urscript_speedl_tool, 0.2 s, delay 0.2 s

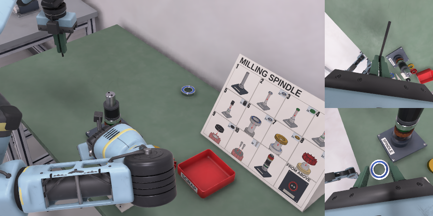R -200 938 914, -27 77 59, 91 0 41, 54. L -318 735 1178, 1 100 0, 99 -1 -17, 4. Base. Camera 1006, 0 64 77, 100 -1 0

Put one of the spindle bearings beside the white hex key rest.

speedl(in_tool([-0.032, 0.000, 0.039, 0.00, 0.00, 0.00]), a=5) # right
rq_move(153) # right
speedl(in_tool([0.000, 0.000, 0.000, 0.00, 0.00, 0.00]), a=5) # left
rq_move(255) # left
set_base([0.000, 0.000, 0.00])
